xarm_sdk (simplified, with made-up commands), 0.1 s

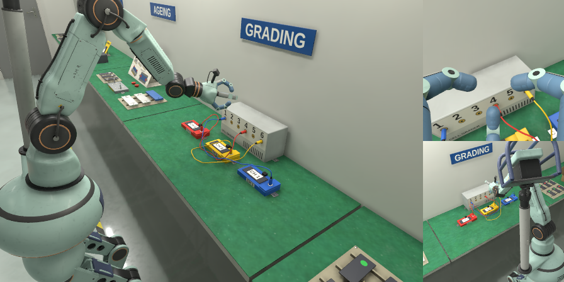R 631 -34 282, 92 -27 -28, -39 -64 -66, 45, tips 0 -30 132, 26 15 132, -27 15 133. Base. Camera -28 -858 686, 48 72 -50, 84 -55 2
arm.set_servo_cartesian([630.6, -34.5, 281.7, -113.2, -44.0, -89.8])
arm.set_gripper_position(267)
arm.move_thumb(0.0, -30.0, 132.3)
arm.move_index(26.4, 15.3, 132.3)
arm.move_middle(-26.6, 14.8, 132.7)
base.move(0.0, 0.0, 0.0)

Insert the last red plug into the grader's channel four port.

arm.set_servo_cartesian([626.9, -50.9, 331.8, -113.1, -44.0, -89.9])
arm.set_gripper_position(266)
arm.move_thumb(0.0, -30.3, 132.4)
arm.move_index(26.7, 15.4, 132.3)
arm.move_middle(-26.6, 14.9, 132.6)
base.move(0.1, 0.0, 0.0)
